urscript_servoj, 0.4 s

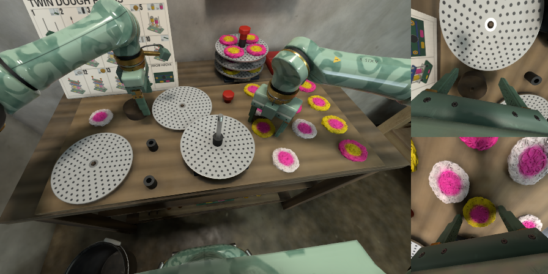R joints 97 52 -89 113 -130 105 73, 493 -230 30, 0 0 -100, -70 -71 0, 82. L joints 97 24 -78 78 121 -119 4, 608 129 70, 0 0 -100, -100 -1 0, 92. Torso joints 191. Base. Head -7 56. Camera 206 -9 430, 55 -7 -83, -12 -99 0
servoj([1.6943, 0.9045, -1.5456, 1.9742, -2.2683, 1.8413, 1.2672]) # right
rq_move(64) # right
servoj([1.6991, 0.4108, -1.3665, 1.3553, 2.1129, -2.0778, 0.0647]) # left
rq_move(43) # left
set_torso([0.191])
set_base([0.000, 0.000, 0.0000])
set_head([-0.1210, 0.9812])

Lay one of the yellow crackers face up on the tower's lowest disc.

servoj([1.6848, 0.9038, -1.5477, 1.9720, -2.2721, 1.8333, 1.2699]) # right
rq_move(71) # right
set_base([0.000, 0.000, 0.0001])
